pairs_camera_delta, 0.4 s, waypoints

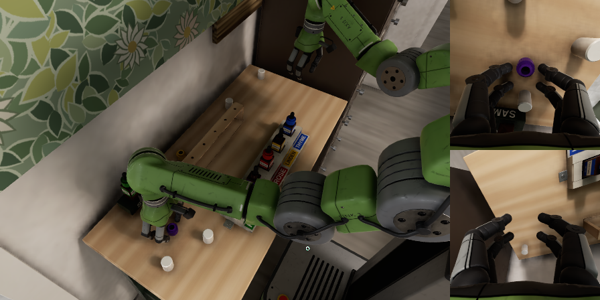R 259 -268 1019, -2 63 78, -75 51 -43, 43, tips 18 -29 146, 18 30 146, -18 29 146, -18 -29 147. L -155 198 794, -2 63 78, -38 72 -59, 42, tips 18 29 147, 18 -29 147, -18 -29 147, -18 29 147. Base. Camera 763, 2 -62 -78

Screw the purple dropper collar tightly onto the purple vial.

R: position x=+0 y=+0 z=+0 grip=-1 thumb thumb_x=+0 thumb_y=-1 thumb_z=+0 index index_x=+0 index_y=+0 index_z=+0 middle middle_x=+0 middle_y=-1 middle_z=+0 ring ring_x=+0 ring_y=+0 ring_z=+0 | L: position x=-1 y=+1 z=+0 grip=-1 thumb thumb_x=+0 thumb_y=+0 thumb_z=+0 index index_x=+0 index_y=+0 index_z=+0 middle middle_x=+0 middle_y=+0 middle_z=+0 ring ring_x=+0 ring_y=+0 ring_z=+0
